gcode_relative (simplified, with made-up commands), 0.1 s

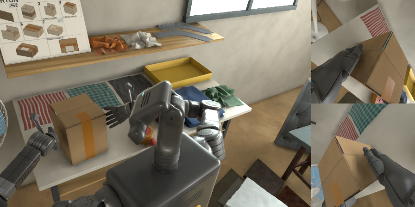R 524 -91 1001, 26 93 -25, 63 -36 -68, 29, tips 55 104 74, 27 143 97, 4 153 102, -17 145 98, -40 123 85. L 524 57 1000, 23 -94 -25, -65 -34 68, 29, tips 55 -104 74, 27 -142 99, 4 -153 102, -17 -145 97, -40 -124 84. Base. Camera -304 356 1805, 58 -55 -60, -63 -77 10

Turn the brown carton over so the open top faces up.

T1 G91 G1 X4.9 Y0.1 Z1.4 A0.1 B3.9 C0.2 S28.8
T2 G91 G1 X5.2 Y-0.1 Z1.5 A0.0 B4.0 C-0.2 S28.5
T2 M100 (index) -0.2 1.7 0.7
